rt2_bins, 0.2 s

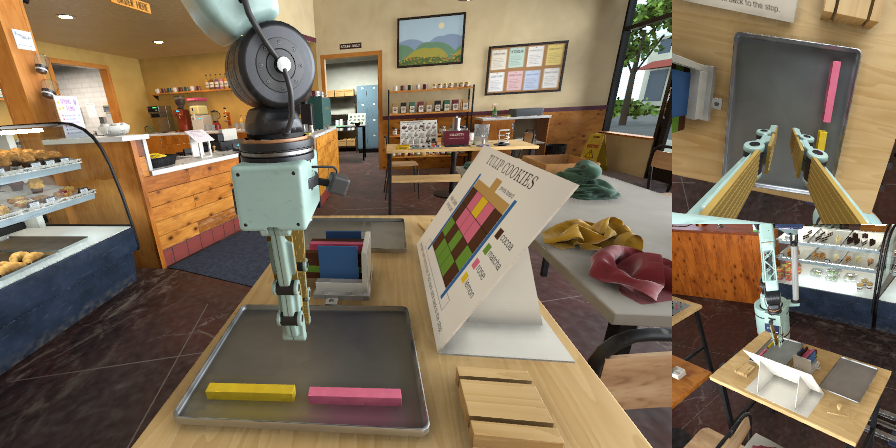R 598 54 74, 1 2 -100, -51 -86 -2, 25. Base. Camera 489 -356 367, 38 86 -33, 90 -42 -5

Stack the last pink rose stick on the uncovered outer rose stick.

0 123 94 123 128 128 129 218 128 128 128
